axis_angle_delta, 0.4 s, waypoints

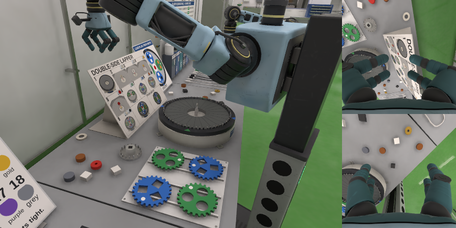R 343 -331 224, 0 0 -100, -50 -86 0, 112, tips 19 -66 131, 19 66 131, -19 66 131, -19 -66 131. L 530 290 321, 0 -1 -100, 100 6 0, 35, tips 19 25 110, 19 -25 110, -19 -25 110, -19 25 110. Base. Camera -170 751 503, 55 -69 -47, -77 -64 3

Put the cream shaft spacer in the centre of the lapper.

right position: 0.0 0.0 0.0; thumb: 0.0 0.0 0.0; index: 0.0 0.0 0.0; middle: 0.0 0.0 0.0; ring: 0.0 0.0 0.0
left position: -0.8 9.2 -4.7; rotation: 0.00 0.00 1.00 37.1; gripper: 3.4; thumb: 0.0 0.0 0.0; index: 0.0 0.0 0.0; middle: 0.0 0.0 0.0; ring: 0.0 0.0 0.0
base: 0.0 0.0 0.0
